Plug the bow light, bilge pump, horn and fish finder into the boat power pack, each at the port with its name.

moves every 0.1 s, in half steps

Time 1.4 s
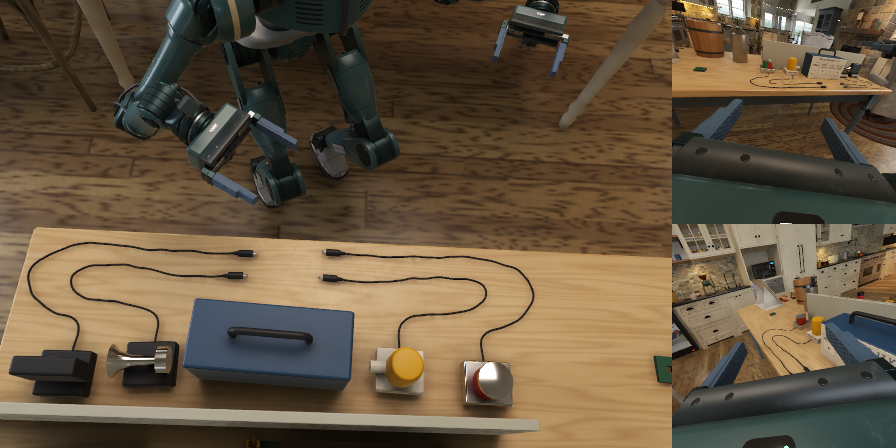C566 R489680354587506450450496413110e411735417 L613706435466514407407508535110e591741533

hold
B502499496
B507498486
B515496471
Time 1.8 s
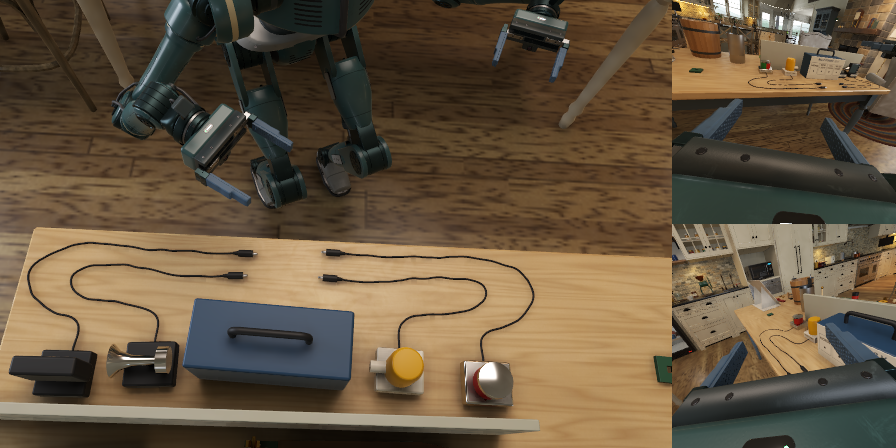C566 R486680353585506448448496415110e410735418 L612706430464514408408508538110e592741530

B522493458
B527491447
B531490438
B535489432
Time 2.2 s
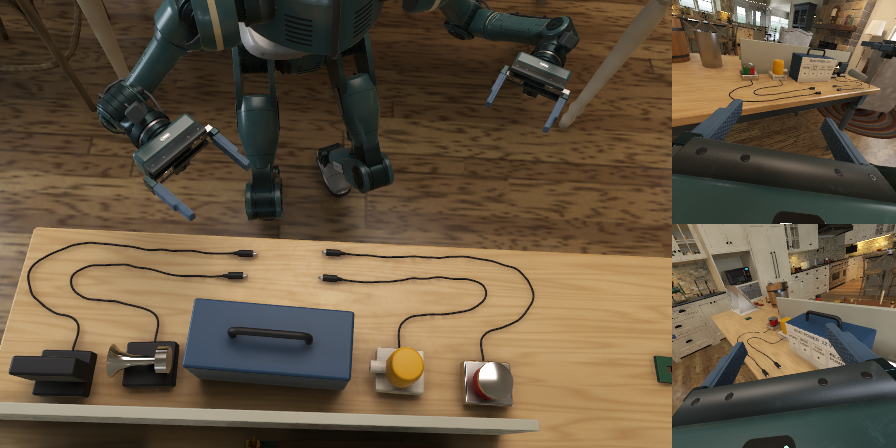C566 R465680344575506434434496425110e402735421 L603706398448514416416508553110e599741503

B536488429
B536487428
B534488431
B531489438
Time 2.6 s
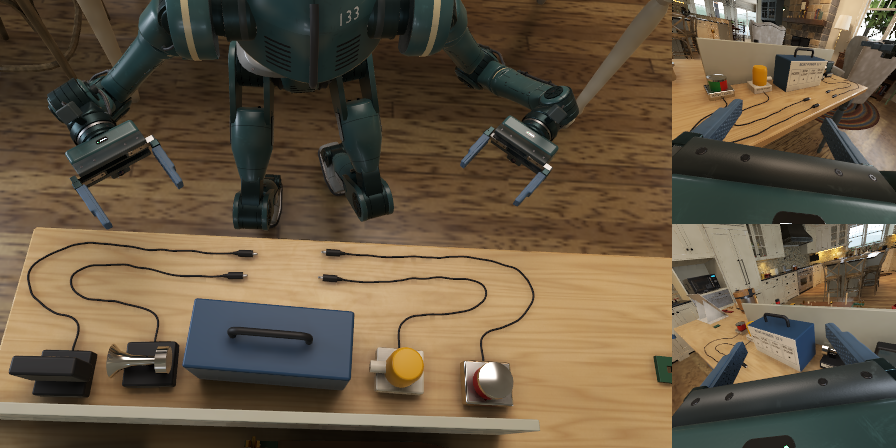C566 R437680338559506419419496441110e392735427 L583706361431514429429508570110e603741464

B527491447
B522493458
B515496470
B507498484
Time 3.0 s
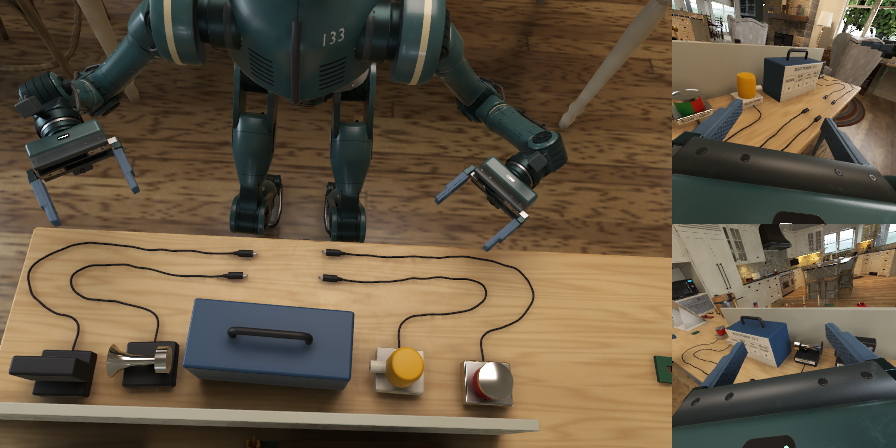C566 R421680338549506413413496451110e386735432 L569706343423514437438508578110e600741440

hold
hold
hold
hold
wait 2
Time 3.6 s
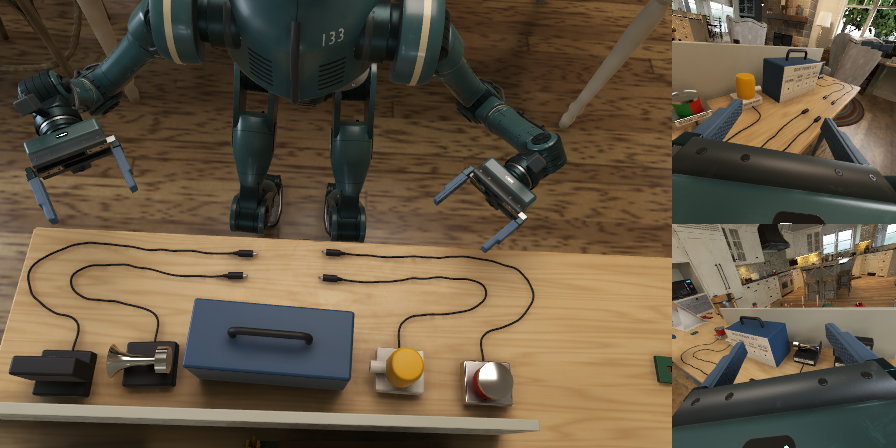C566 R421680338549506413413496451110e386735432 L569706343423514437438508578110e600741439

L500498494497498497500
L498494484490498494500
L497490472485496490500
L496486462477494485500e508498475
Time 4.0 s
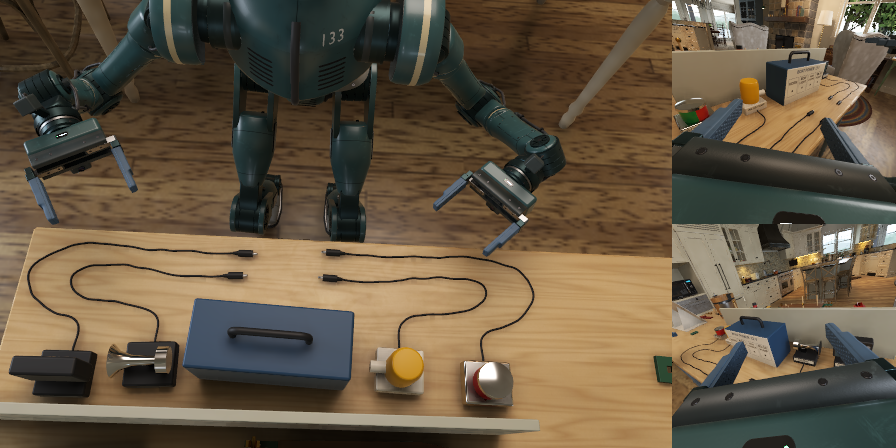C566 R421680338549506413413496451110e386735432 L569705340425513435437516576110e600741436

L495480452472492481500e511496470
L493474444464488474500e511494464
L492464438457486470500e509494458
L491454434451486463500e511490449
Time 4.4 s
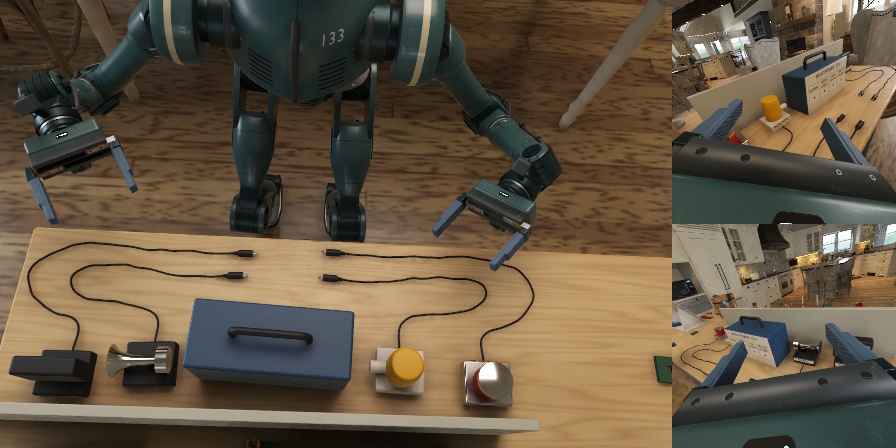C566 R421680338549506413413496451110e386735432 L567699328433508427438547563110e603739428

L490444432445484457500e514486444
L486430433438480453500e514482443
L483418436430478448500e515476440
L479404444422476442500e517470440
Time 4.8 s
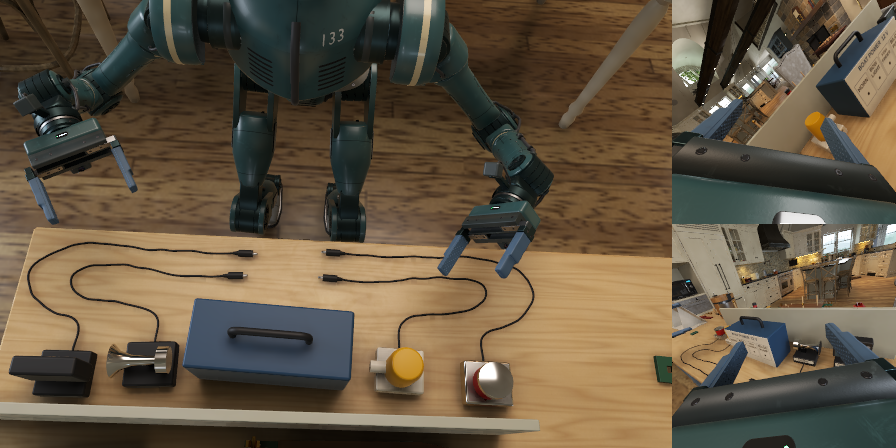C566 R421680338549506413413496451110e386735432 L564684313444494417457587523110e606735415

L472392458416474435500e517464440
L464382474411470431500e517458440
L457376493404468428500e520452443
L446374515397466426500e521446447
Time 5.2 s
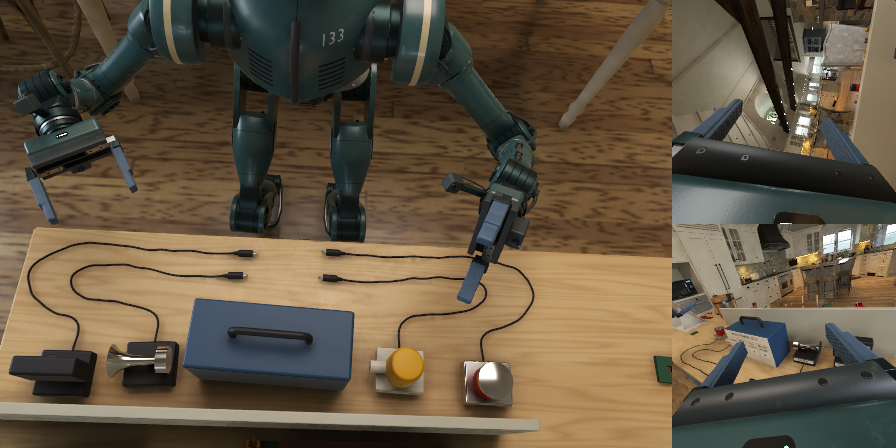C566 R421680338549506413413496451110e386736432 L556658307451464420509589455110e610726402

L436380538391464424500
L425394561387464425500
L418416580383464426500
L413442594379466427500
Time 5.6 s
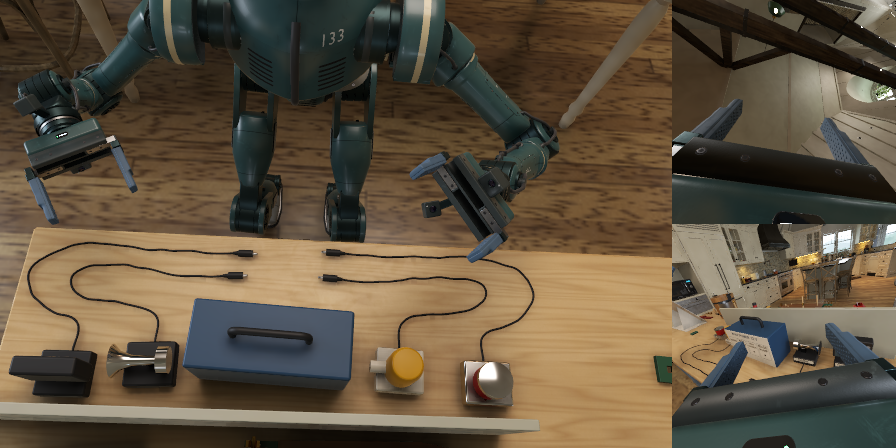C566 R421680338549506413413496451110e386735432 L540635319440437450560506420110e614713392

L413474602375470428500e524424483
L420506604374476432500e525422491
L434528601376482440500e522432498
L451540594382490447500e514440496
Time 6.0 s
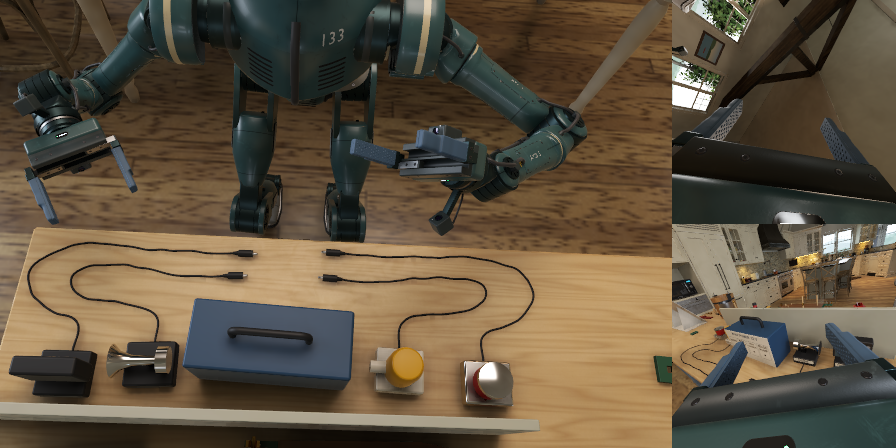C566 R421680338549506413413496451110e386735432 L522634342415448494551418473110e619697389

L465552580390498451500e512444499
L482564563396502451500e508448500
L496576547400506450500e509452504
L512586530408508450500e508452508
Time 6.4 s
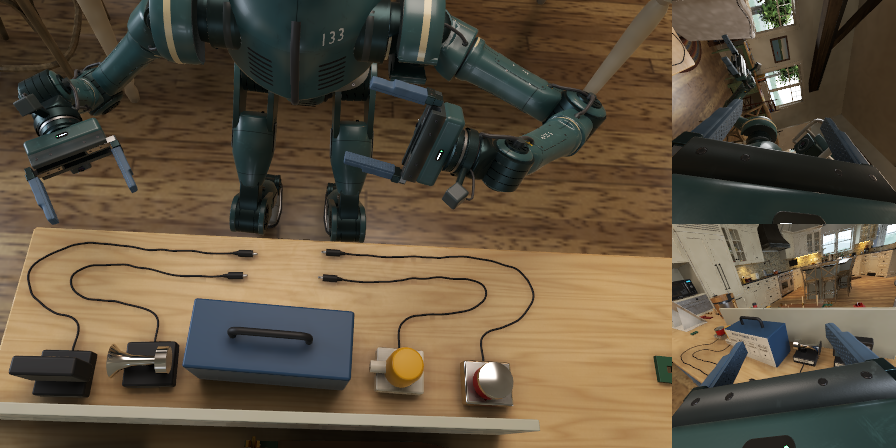C566 R421680338549506413413496451110e386735433 L518649356403492521517414547110e621686390

L526588514417510452500e509460512
L542584501427512451500e507466511
Re499500502 L553578490435514449500e506468513
L562568483441514452500e506468515
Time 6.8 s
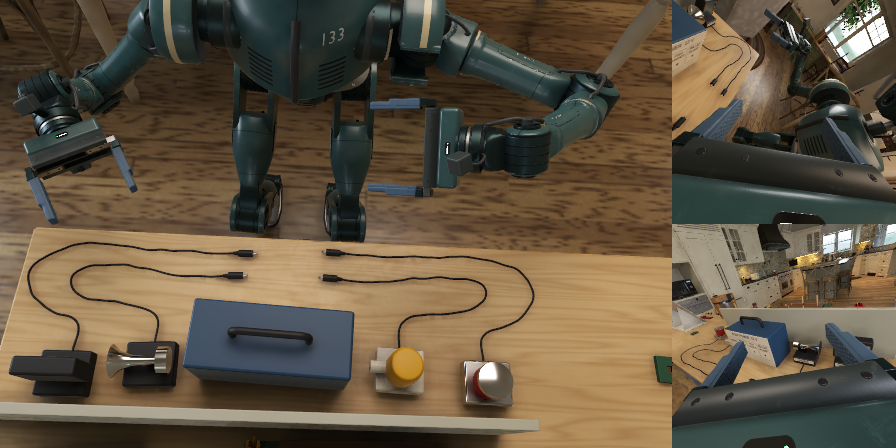C566 R421680338549506413413496451110e386735433 L526667357411541520498452588110e623678393

L568558482451514455500e507474517
L571548479459512457500e506480515
L571538479466510459500e503480512
L566530482474510464500e503484510
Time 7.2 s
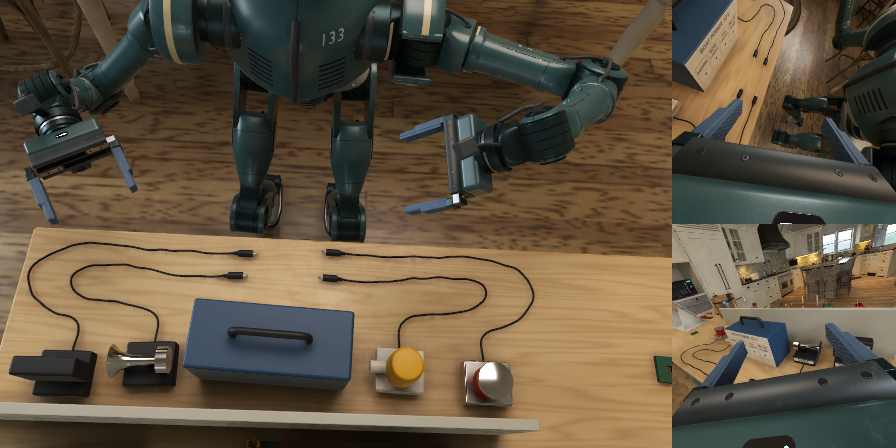C566 R421680338549506413413496451110e386735433 L540677353429570510496481598110e625673397

L560522486479508468500e503490510
L553516490485506473500e502492508
L544512492488504478500e503490510
L533508493491504484500
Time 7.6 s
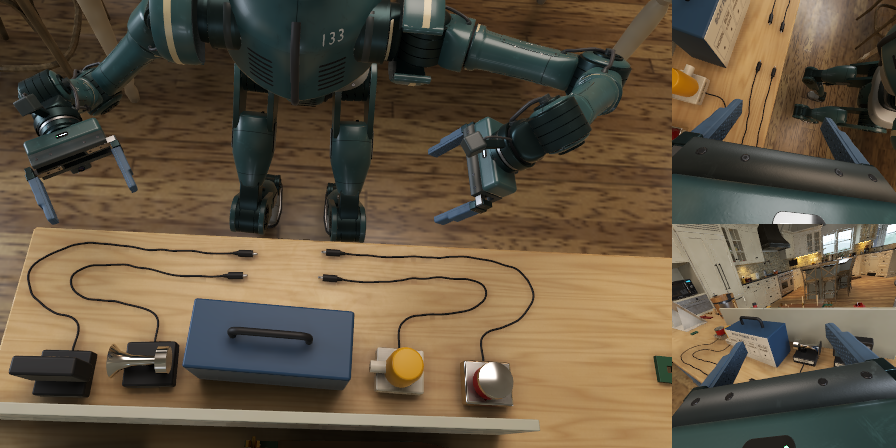C566 R421680338549506413413496451110e386735433 L554682350449586502499497600110e625670399

L522504496495502489500
L510502497
hold
L500500500
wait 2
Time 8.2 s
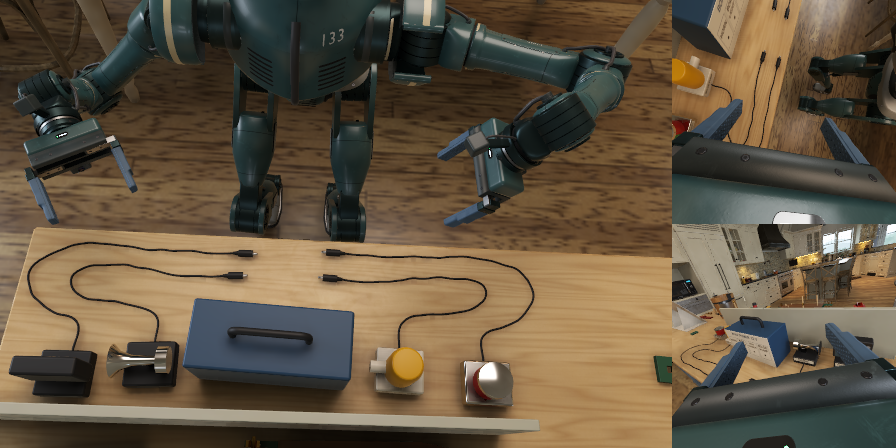C566 R421680338549506413413496451110e386735433 L557682349453588500500500600110e625670399

R510510497503494505495 L484504479500500500493
R519520495507488512488 L468508457500500500480
R527528491511482518500 L451512434
R533532491514478521492 L442514424500500500481
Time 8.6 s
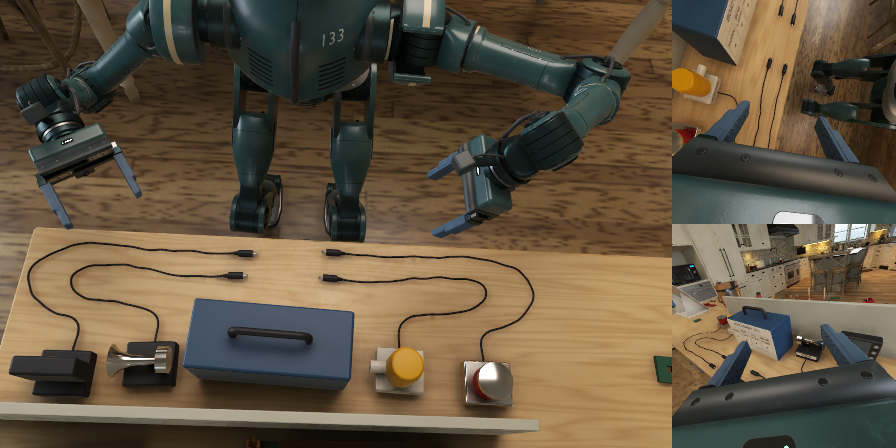C566 R425684337555515418418491444098e383732431 L551684340453588501500499600090e621669391

R537536490514476521500 L437516420
R535536491514476521493 L437516418498500501483e446486432
R533536493514476523500 L438516415
R533536493514476523492 L438512415498500501483
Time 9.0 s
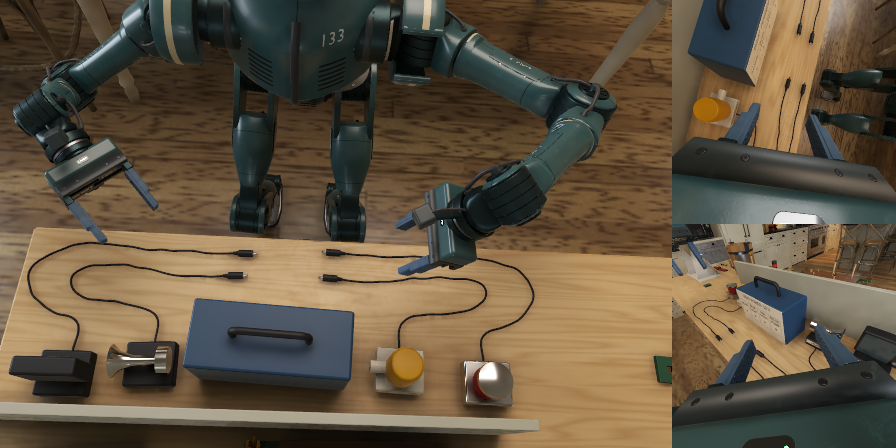C566 R433692335565534432432485428082e377724425 L537687322453588501500499600064e609666375

R533536493514476523500 L438514417
R533536493514476523492 L437514418498498501483
R531536494514476521500 L437516418
R531536494514476521493 L439514419498500501488
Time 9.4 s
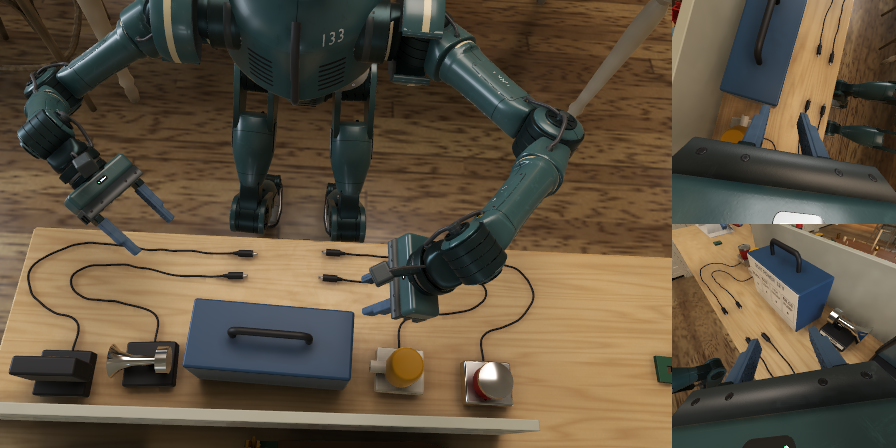C566 R440699334568550446447483417066e375717415 L525690306453588501500499600039e592665361

R531534494514476523500 L448512429
R531534492514476523492 L458510443
R529534494514476523500 L476506465
R529534494514476521493 L491502484
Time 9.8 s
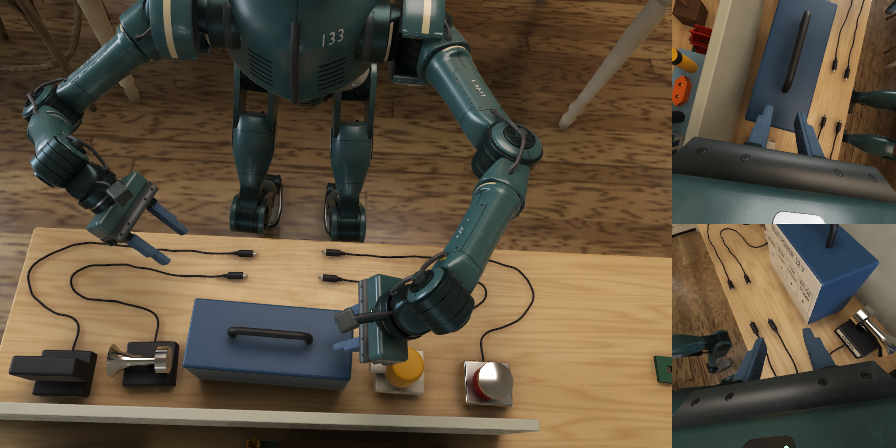C566 R447708332565569468469486406051e379714402 L514693292453588501501499600031e576665355

R531532494512476522500 L498498494
R529534492513476524492
R527534493514476523500
R527532493514478521495 L500500500
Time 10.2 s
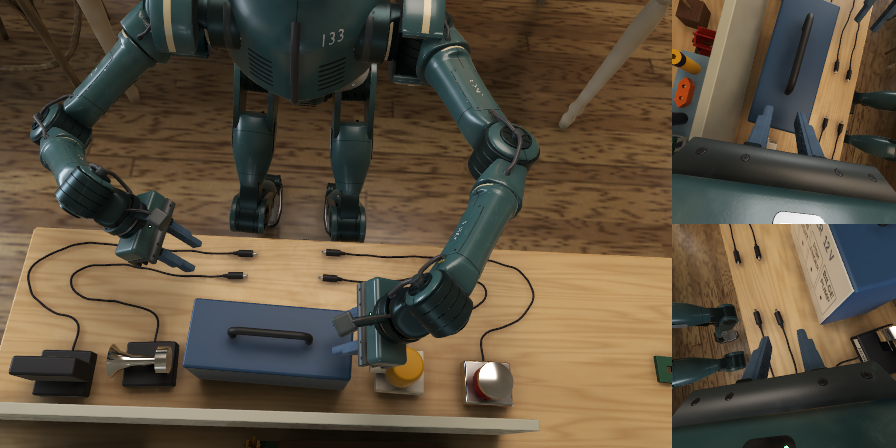C566 R454716330556582488489493401036e387712389 L514693291453588500500500600031e575665354

R523528494511480520500
R519522495509484516500
R512514497506490509500e515488479
R506508498503496505500e502490493
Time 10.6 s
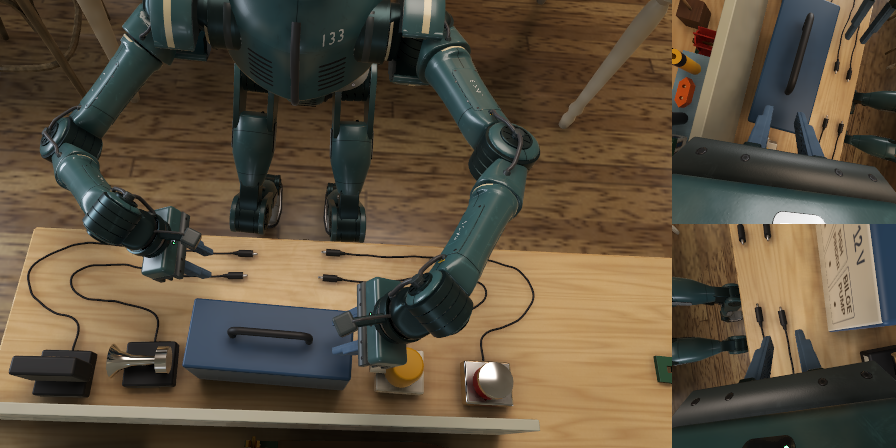C566 R458720329547588500501499400031e393709381 L514693291453588500500500600031e575665354

R502502499501498502500e496490499
Re496492499
R500500500
hold
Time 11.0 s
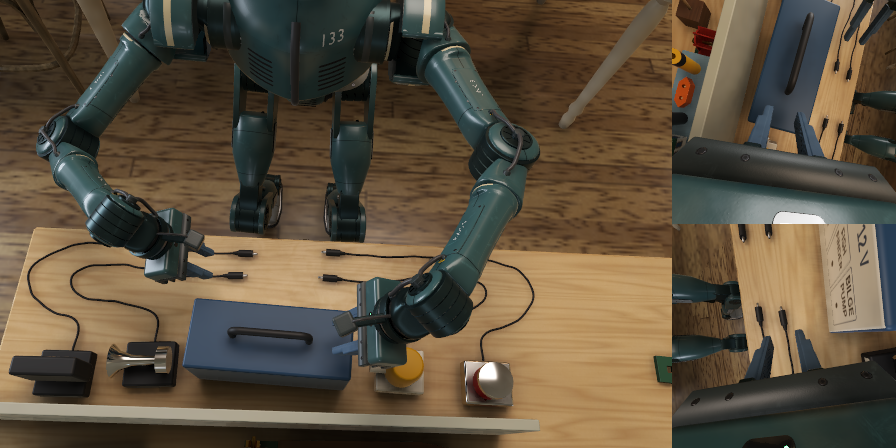C566 R458721329546589501503500400031e392708381 L514693291453588500500500600031e575665354

hold
R508516500 L498514501
R519534501 L499528502
R528552503 L499532502
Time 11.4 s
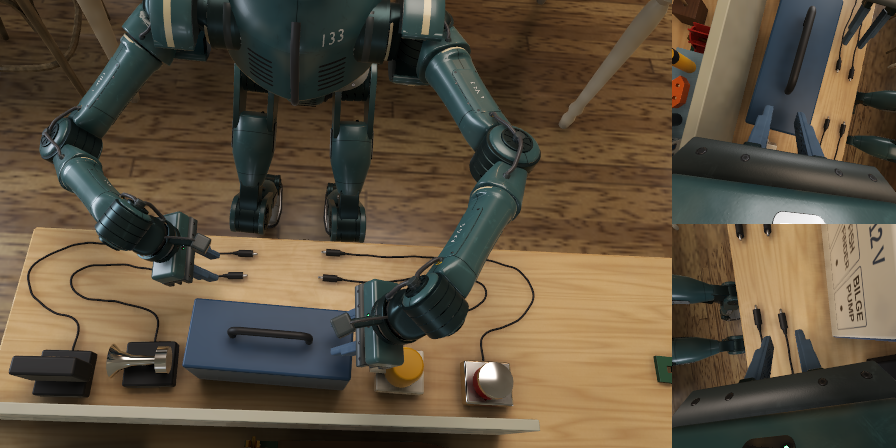C566 R461726329546589501503500400031e393709381 L514697292453588500500500600031e576666354

R532560504 L499530502
R530554502 L497528503
R523544500 L499522502
R515530500 L498516501
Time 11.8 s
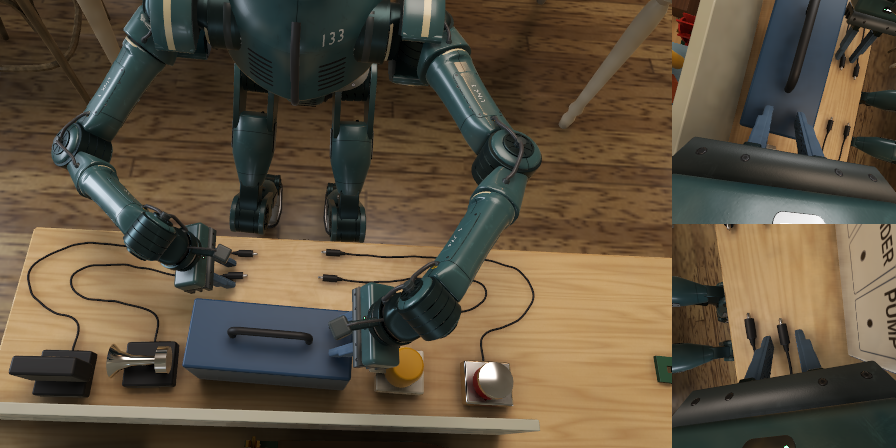C566 R467736330546589501503500400031e395715382 L513702292453588500500500600031e578669354

R508516500 L500510500
L500504500
hold
R502504499500500500469
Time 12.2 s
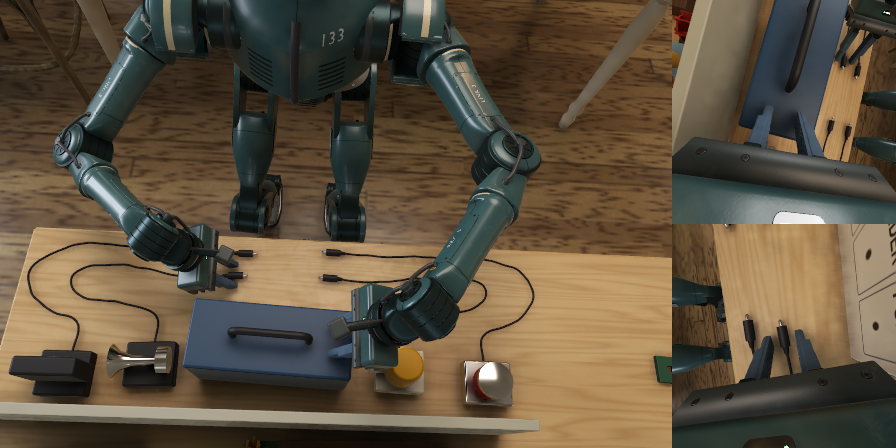C566 R467738330546589501503500400031e396715383 L513703292453588500500500600031e578670354

hold
hold
hold
hold
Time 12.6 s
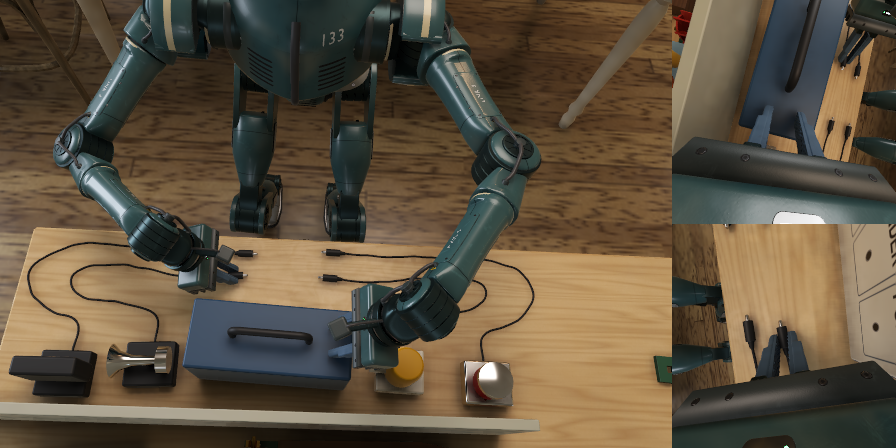C566 R467738330546589501503500400012e396715383 L513703292453588500500500600031e578670354

hold
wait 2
R508484500500510500500 L498510501
R516460500500520500500 L496516501
R526440497500526500500 L496518501
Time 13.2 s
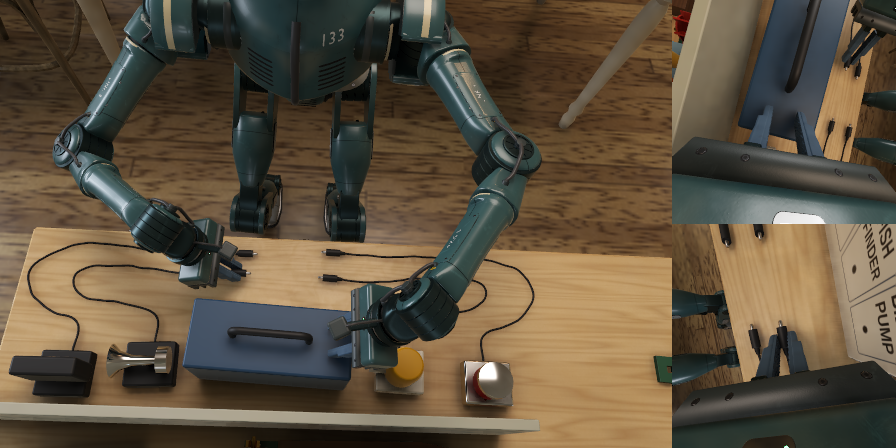C566 R470732330546589496493499400012e396714382 L513704292452588500500501600031e578670354

R534436495502532499500 L496524501
R544448494502534499500
R552464492500534500500 L496526501501500498500
R560480490500534500500
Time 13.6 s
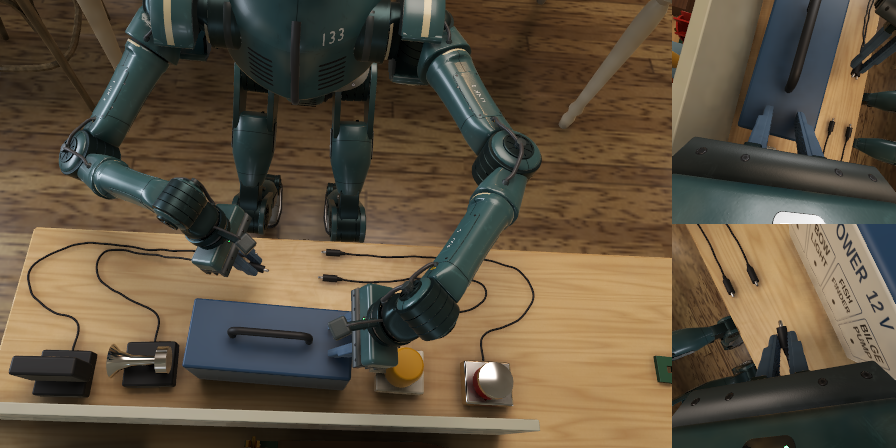C566 R480722329544589485467500405012e402711375 L513704292452588499500501600030e578671354

R564490491500536500500
R564496493500536500500
R564496491500536500500
R558498491500536500500
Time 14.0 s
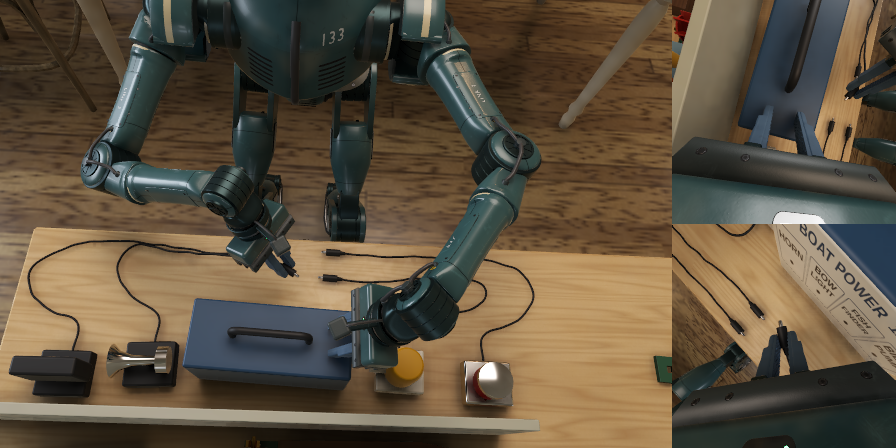C566 R495720327538589474443500418012e413709369 L513704292452588500500501600031e578671354

R549500491500534500500e554502484
R541500491500534500500
R535504491500536500500
R528504490500536500500
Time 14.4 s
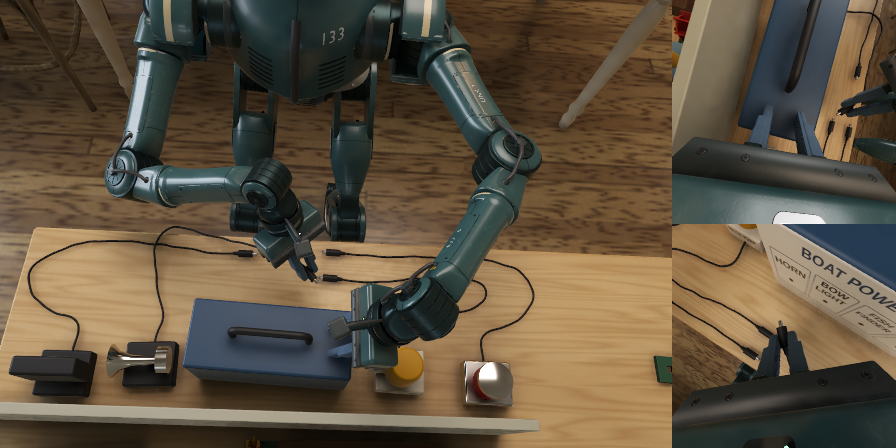C566 R503721326529589465423500436012e424709366 L513704292452588500500501600031e578670354

R527504491500534500500
R522506490500534500500e532488489
R520508490500536500500e525476487
R520506490500536500500e525468485
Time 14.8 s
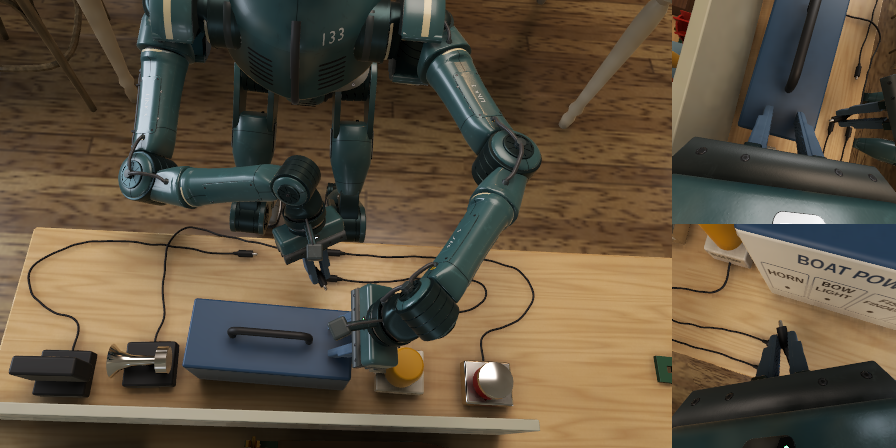C566 R509722324518589458409500459012e432706363 L513704292452588500500501600031e578670354

R520506490500534500500e525468487
R516508491500534500500e526470489
R514508490500536500500e528472490
R509510487500536500500e527470491
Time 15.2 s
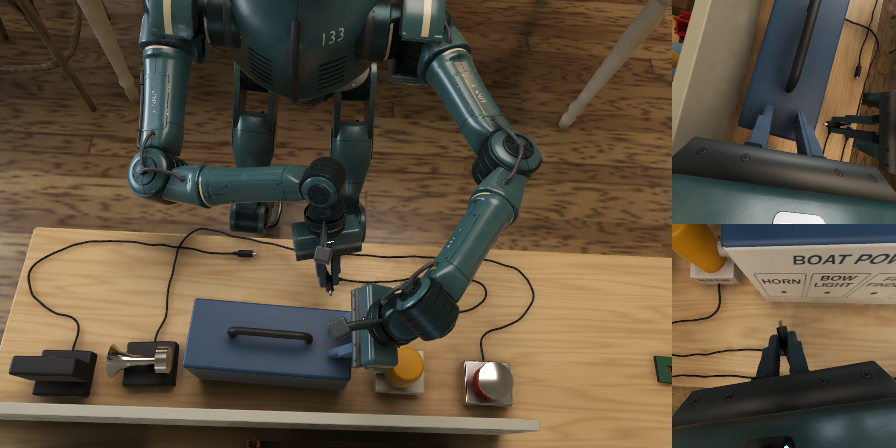C566 R512723322506589454401500485012e438699361 L513704292452588500500501600031e578670354

R506512484502534499500e525474493
R503514481501530498500e522484496
R499512480500524500500
R500506484500512500500
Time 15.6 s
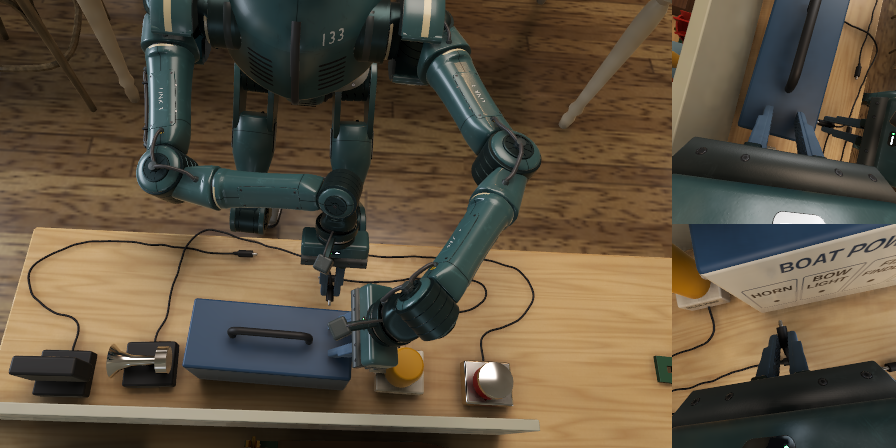C566 R513726318497589454400500506012e443695360 L513704292452588500500500600031e578671354

R499504488500504500500
hold
R499502496
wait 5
R501502498
hold
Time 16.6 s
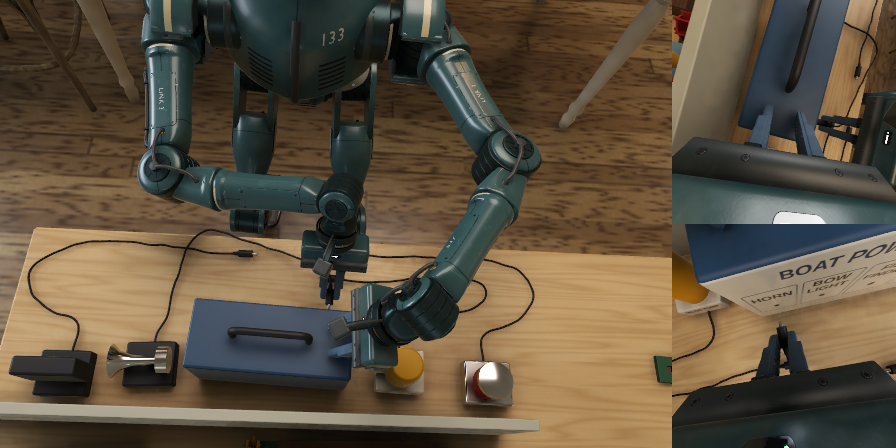C566 R513726317497589454400500507012e443695360 L513704292452588500500501600031e578671354

R499502498
hold
hold
R499504488
R498504478
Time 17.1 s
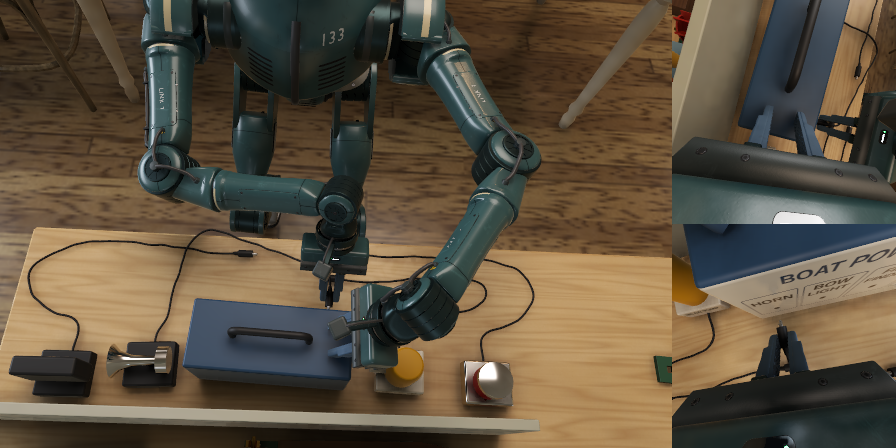C566 R512726315497589454400500507012e443695360 L513704292452588500500501600031e578671354

R498502478
R500502484
R500502484
R500502484500502500500
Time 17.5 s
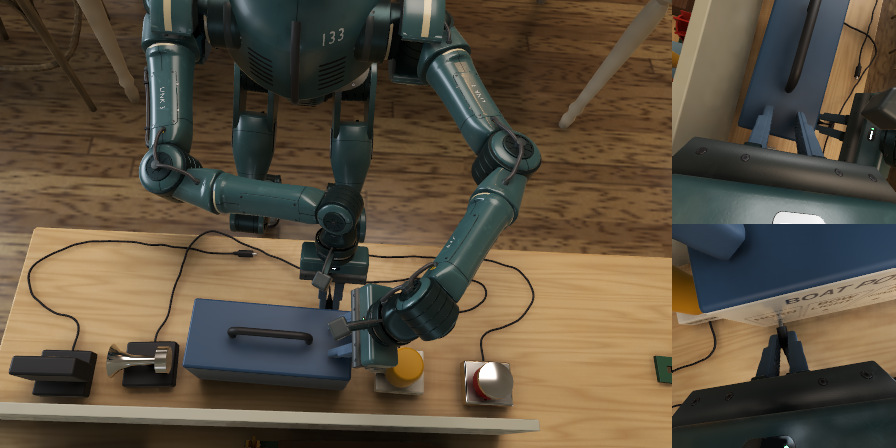C566 R512726312497589454400500507012e444694360 L513704292452588500500501600031e578671354

R500502484
R499502480
R498502476
R497504474
